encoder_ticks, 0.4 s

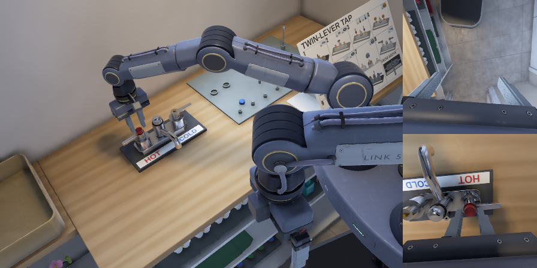R joints 21 60 -28 37 8 75 39, 581 -536 120, 0 0 -100, 96 26 0, 28. L joints -27 17 -3 85 -17 87 27, 427 127 382, 0 0 -100, 0 100 0, 110. Torso joints 571. Base. Camera 591 428 974, -15 -69 -71, -93 35 -14
2292,2729,1724,2463,2141,2900,2494,28,1736,2240,2019,3013,1850,3040,2357,110,571,0,0,2048

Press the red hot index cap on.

2293,2730,1724,2458,2141,2905,2495,0,1736,2240,2019,3013,1850,3040,2357,110,571,0,0,2048
